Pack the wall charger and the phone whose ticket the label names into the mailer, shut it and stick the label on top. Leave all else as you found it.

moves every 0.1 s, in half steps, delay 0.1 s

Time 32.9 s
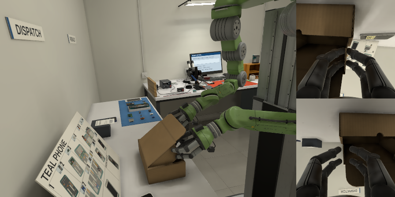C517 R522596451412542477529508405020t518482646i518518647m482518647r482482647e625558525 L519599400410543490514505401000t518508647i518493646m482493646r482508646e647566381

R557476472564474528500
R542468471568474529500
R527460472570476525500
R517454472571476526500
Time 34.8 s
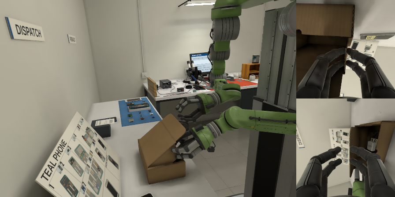C517 R530575436405525481525597505021t518482647i518518647m482518647r482482647e603561523 L518599400410543489514505401000t518508647i518493646m482493646r482507646e647566380

hold
hold
R485512501t500501499i500498499m500498499r500502499 Lt500486493i500517491m500516493r500485493
R472524501500498500500t500507498i500489497m500490497r500510497 Lt501479489i500527484m500526486r500475486
R467530499t500502500i500497500m500498500r500502500 Lt501477486i500530480m500529482r500472483
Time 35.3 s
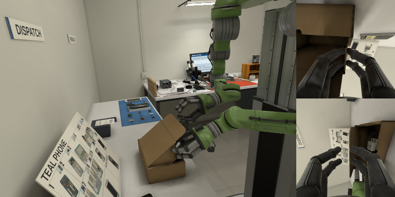C517 R528577436405525481525597505019t518482646i518517646m482517646r482483646e605561523 L518599400410543489514505401000t518507646i518494646m482493646r482507646e647566380

R470526495t500504499i500493498m500493498r500506498
R480516497t500511496i500484493m500483493r500516493
Rt500501500i500499500m500498500r500501500 Lt500478487m500529483
Rt500496502i500507503m500507503r500494503
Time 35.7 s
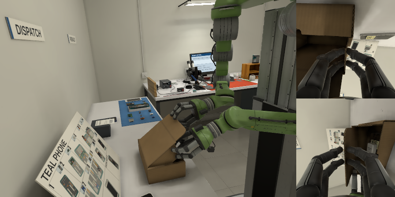C517 R523581435405525481525597505001t518491644i518507644m482507644r482491643e608562520 L518599400410543489514505401000t519506646i518494646m482494646r482506645e647567381

Rt500498501i500502501m500502501r500499501 Lt500483491i500524487m500523488r500479489
Rt500509497i500487495m500487495r500513495 Lt500494497i500509496m500508497r500492497
Rt500518492i500473486m500473486r500526487 Lt500501500i500499500m500499500r500501500
Rt500498502i500504502m500504502r500496502 Lt500501500i500499500m500499500r500501500
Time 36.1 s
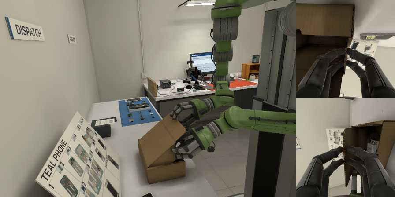C517 R523581436405526481525597505000t518491644i518507644m482507644r482491644e608562520 L518599400410543489514505401000t518507646i518493646m482493646r482507646e647566380

Rt500502499i500495498m500495498r500506498 Lt500501500i500498500m500499500r500501500
Rt500510495i500484492m500484492r500518491 L498504499498500499500t500501500i500498500m500498500r500502500
Rt500519489i500473484m500473484r500528483 Lt500505500i500494500m500495500r500506500
Rt500517491i500475485m500475485r500527484 Lt500508499i500492500m500492500r500509500
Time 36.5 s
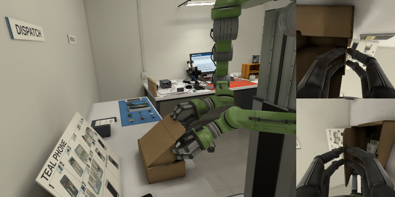C517 R523581436405526481525597505000t518491645i518506644m482506644r482492645e608562520 L518600400410543489514505401003t518510647i518491646m482490646r482509646e646567381

Rm500476486 Lr500506500
Ri500477486 Lt500504500m500496500r500504501
hold
Lt500499500
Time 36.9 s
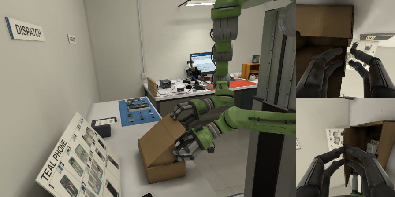C517 R523581436405526481525597505000t518492644i518506644m482506644r482492644e608562520 L518600400411543489514504401018t518517646i518484646m482483646r482517647e646567381

Lt500499500
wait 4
R503498499 L501500498
hold
hold
L500500500
hold
L504498501
L520492503
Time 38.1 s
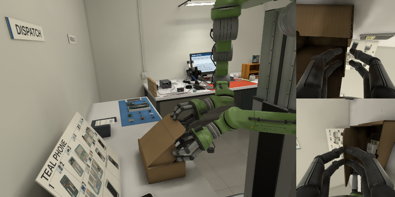C517 R523581435405526481525597505000t518492644i518506644m482506644r482492645e608562520 L518600400411543489514504401017t518517646i518483646m482483646r482517647e647567381

L538488501t500501500i500498500m500499500r500501500
L553488489498498493500
L553492472496492482500i500499500
L533502438493484466500m500499500
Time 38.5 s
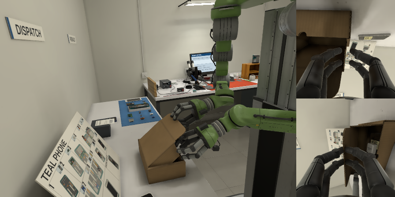C517 R523581435405526481525597505000t518492644i518506644m482506644r482492645e608562520 L526598398412546488515503401020t518518646i518482646m482483646r482518647e653563376

L504508412495480449500t500503500i500497500m500496500r500503500
L469494416505486440500t500509500i500492500m500491500r500508500
Re500502500 L440472438515494435500t500514500i500486500m500486500r500514500e331540573
R498500499501498503500 L412452462526500435500t500517500i500483500m500483500r500517500
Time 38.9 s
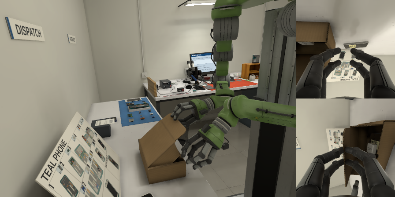C517 R523581435405526481525597505000t518492644i518506644m482506644r482492645e608562520 L526599383435573480525496403030t518523646i518478647m482477646r482522647e637569391

R498500499501500504500 L394444483529504438500t500517500i500481500m500482500r500519500
R500502500498500506500t500517491i500477487m500477487r500527483 L382456508525504449500t500518500i500481500m500481500r500519500
R500502500498500506500 L380476531514504460500t500516500i500482500m500482500r500517500
R502502501499500508500 L390504552506504470500m500488500
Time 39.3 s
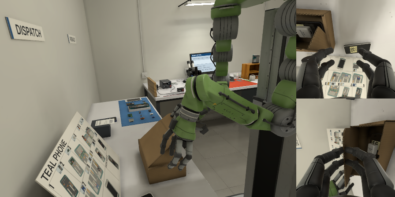C517 R523581435405523480523597504000t518492645i518505644m482506644r482492644e607562521 L506591382468595496523503403073t518545647i518456647m482456647r482544647e590565390

R503500499499500508500 L403524563499504478500
R502500501499500508500 L422538563498502482500
R502500501499500508500 L436544560500502481500
R503500499498500510500 L450550556504502478500
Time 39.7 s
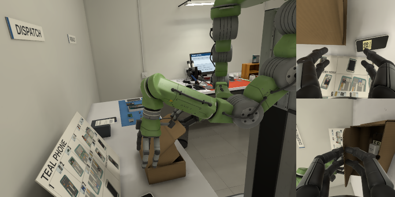C517 R523581436404519480518598504000t518492645i518506644m482506644r482492644e607563521 L487597393484599497521500402089t518552646i518447647m482447647r482552647e569556394

R503500499497500509500 L459554555506500477500
R503500499497500508500 L469552550506500479500
R503500499499500508500 L478546543504500482500
L496538528503500491500
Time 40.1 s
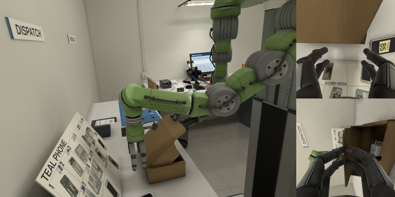C517 R523582436403514480513599503000t518492645i518506644m482506644r482492645e606563521 L479607404501600500520499402090t518553646i518447647m482447647r482552647e554545398

R503500499500500506500 L512528515501500496500
R502506501497500514500 L515516505
R502514501496500524500 L508504501
R500520500495500532500
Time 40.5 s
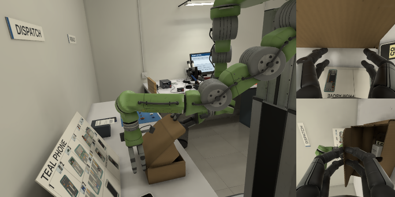C517 R523582436402507480507600501000t518492645i518506644m482506644r482492645e606564520 L480612408505600500520499402090t518553646i518447647m482447647r482552647e554545399

R498524499493500536500
R496526499494500530500
R497526497495500519500
R495526496498500510500t500518490i500479488m500479488r500528483
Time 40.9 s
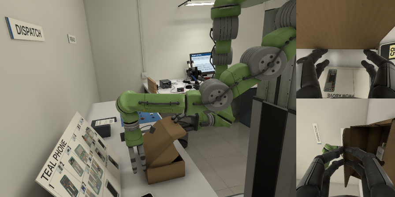C517 R523586436403486480486599497000t518492645i518505644m482505644r482492644e605567516 L480612407504600500520499402090t518553646i518447647m482447647r482552647e553545399

R491528497
R488528498
R486526497
R484524496t500516491i500477486m500477487
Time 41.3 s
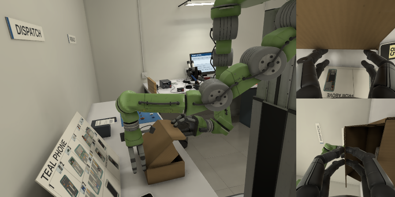C517 R522591435404482479483598496000t518493644i518506644m482506644r482493643e605568513 L480612407504600500521499402089t518553646i518448647m482447647r482552647e553545399

R482522496t500512493i500481489m500481489r500521488
R484522496t500504498i500492496m500492496r500509496
R484522496502502494500t500499500i500499499m500499499r500500501
R482518496502502490500t500498501i500500499m500500499r500499501 Li500499499
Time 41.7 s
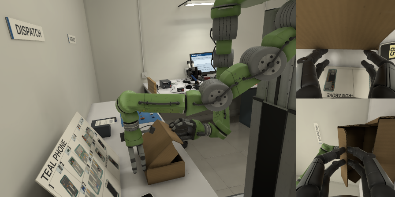C517 R519595435404482479482598496000t518493643i518508646m482508646r482492643e605569509 L480612407504600500521499402089t518553646i518448647m482447647r482552647e553545399

R482512496502502488500t500497501i500500499m500500499r500499501
R482508498504502484500m500498498
R482508498505502481500i500497498 Lt501501500i500498500
R482508498506502477500i500496498m500496498r500504499
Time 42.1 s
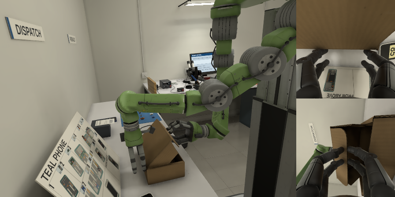C517 R516598434403490479490600498006t518489644i518511646m482511646r482486645e606569509 L480612407504600500521499402089t518553646i518447646m482447647r482552647e554545399

R482504496506502477500t500501499r500506498
R484502496506500477500t500502500i500497499r500508498
R486500497504500478500t500499500i500501500m500500499r500506498
R500498500503500486500t500491501i500512501m500511501r500495500
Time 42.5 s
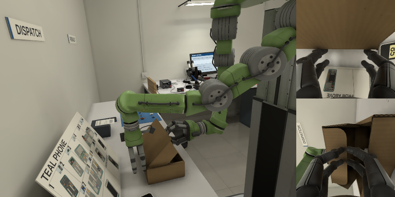C517 R513599433402506479505600501001t518491644i518507644m482508644r482489644e608568510 L480612407504600500520499402090t519553647i518447646m482447647r482552647e554545399

R518494504t500483502i500519502m500519502r500483502 Lt499500500
R531492507t500476502i500523502m500523503r500475503
R538488507t500477501i500518501m500518501
R540486508t500482500
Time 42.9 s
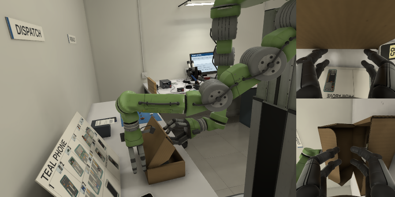C517 R516598434403510479510600502041t518470646i518527646m482527646r482473646e608567514 L480612407505600500520500402090t518553646i518447646m482447647r482552647e554545399

R540484508501500498500t500489499m500506500
R540484506501500496500t500495500
R540482506501500492500t500505500
R532466505502500490500t500508501
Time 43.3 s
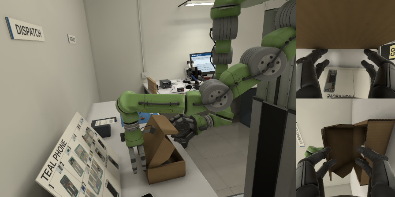C517 R524595436403512479512599503063t518456646i518534646m482535646r482466646e605564520 L480612407505600501520500402091t518553646i518447646m482447647r482552647e554545399

R524450504503502486500t500508501
R516434502504502484500
R511426500504500482500t500502500
R501424498504500478500
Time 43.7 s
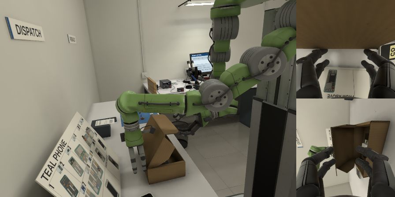C517 R528585437405523480522597505054t518464647i518534646m482535647r482466646e604561524 L480612407505600501520500402091t518553646i518447646m482447647r482552647e554545399

R491426497504500476500 Li500499501
R489436496506500479500
R491448495504500484500
R495470496502500490500
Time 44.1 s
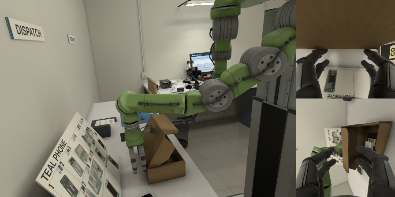C517 R527572436409538481537592508054t518465647i518534646m482535647r482465646e607560520 L480612407505600501520500402091t518553646i518446647m482447647r482552647e554545399

hold
Li500501500
Li500501499
hold
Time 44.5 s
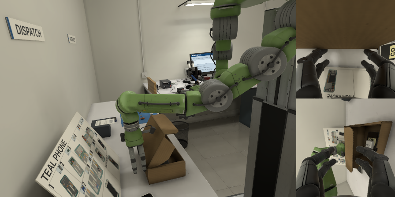C517 R526569436411541481540591508054t518465647i518534646m482535647r482465646e607560519 L480612408505600501520500402091t518553646i518447647m482447647r482552647e554545399

hold
hold
L504498499
Li500501500
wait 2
R484498496503500491500
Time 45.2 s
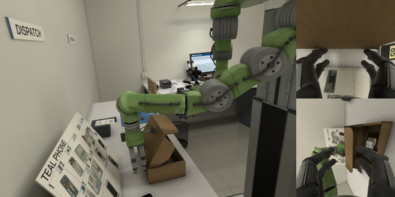C517 R526569436411541481540591508054t518465647i518534646m482535647r482465646e607560519 L480612408505600500520499402091t518553646i518447646m482447647r482552647e554545399

R464498493505500481500
R446494489506500472500
R439492486506498470500e484502409 Le498500499
R437490486506498470500
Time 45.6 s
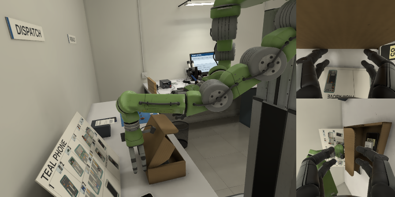C517 R518569435417554483553584511054t518465647i518534646m482535647r482465646e607562504 L480612408505600500520499402090t518553646i518447646m482447647r482552647e554545399

R445494489506498472500
R466504494504500476500
R486514497504500482500
R496524499503500486500
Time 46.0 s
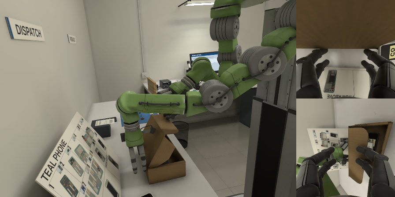C517 R508570433429569485567573515054t518465647i518534646m482535647r482465646e600561492 L480612407505600501520500402090t518553646i518447646m482447647r482552647e554545399

R498528499503500486500
R496532499504500484500
R492534497504500482500 L503498499
R486532497505500481500i500502500 Li500499500
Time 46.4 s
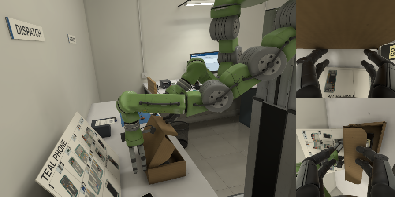C517 R507576433437576486574565516053t518465647i518534646m482533646r482465646e597561489 L480612408505600500520499402090t518553646i518447646m482447647r482552647e554545399

R482530496506500479500i500502501m500503501
R479528494504500476500
R479526494504500476500t500503500i500497500m500499501r500503500
R488518498t500505500i500495500m500495500r500505500
